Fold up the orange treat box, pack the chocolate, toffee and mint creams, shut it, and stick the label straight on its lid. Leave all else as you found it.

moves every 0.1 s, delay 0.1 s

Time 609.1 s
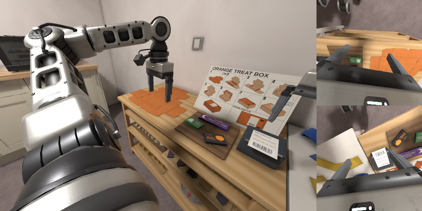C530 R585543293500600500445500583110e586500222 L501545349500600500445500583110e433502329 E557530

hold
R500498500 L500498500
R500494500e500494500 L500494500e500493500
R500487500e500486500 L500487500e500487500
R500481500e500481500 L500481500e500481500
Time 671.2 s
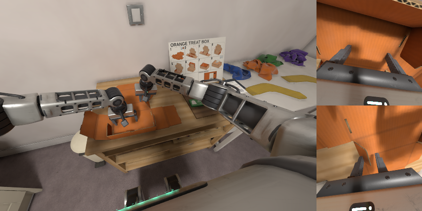C550 R480618362483597516404487475034e551563314 L457627328498600509403500477100e407545280 E485550

R517509512493501487500
R511506507496501491500
hold
R500502502
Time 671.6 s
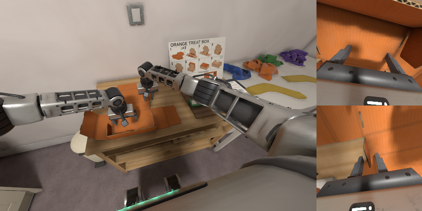C550 R486621365499600509403501477034e542559315 L457627328498600509403500477100e407545280 E485550

hold
hold
R500501501499500500495
hold
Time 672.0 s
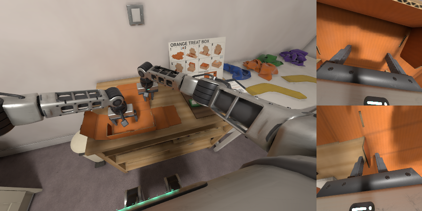C550 R486621366499600509403501477033e542559315 L457627328498600509403500477100e407545280 E485550

R499502501500500500495
hold
R500502501500500500495
hold
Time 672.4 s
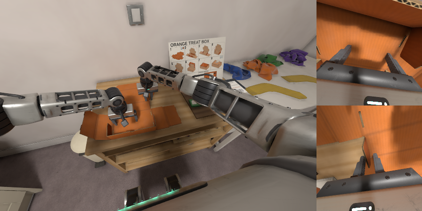C550 R486621365499600509403501477019e542559315 L457627328498600509403500477100e407545280 E485550

R500501502500500500495
hold
R500501501499500500496
hold
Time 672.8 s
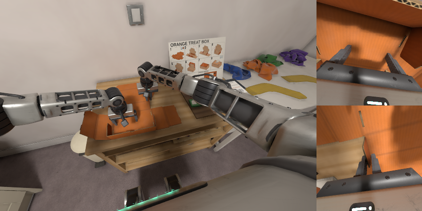C550 R486621366498600509403501477010e542559315 L457627328498600509403500477100e407545280 E485550

R499502501500500500497
hold
R500501501501500500497
R501496498506500501500
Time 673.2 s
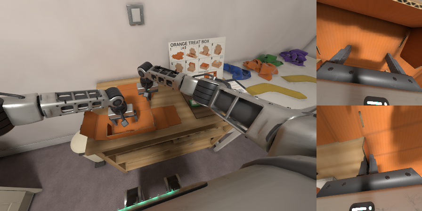C550 R486621365498600510403501477002e542559315 L457627328498600509403500477100e407545280 E485550

R502491493513500503500
R503488489515500504500e537505500
R502488487514499504500
R501488485513499504505
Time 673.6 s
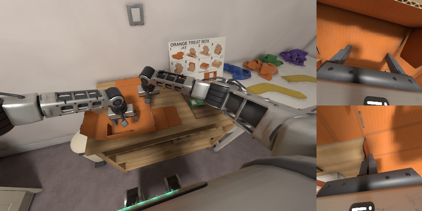C550 R487617362494594533402501478002e556562315 L457627327498600508402500480100e407545280 E485550

R500489482511498503500
R500490479507497503500
R500493478503498502505
R500497477500498501500
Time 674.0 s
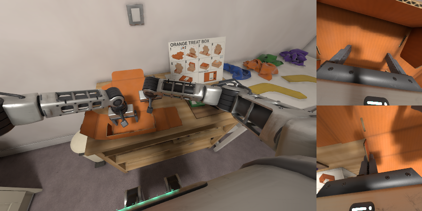C550 R489614356490587548402501479003e564565312 L457627327498600508402500480100e407545280 E485550

R500501476
R501505476
R501508475
R501512475
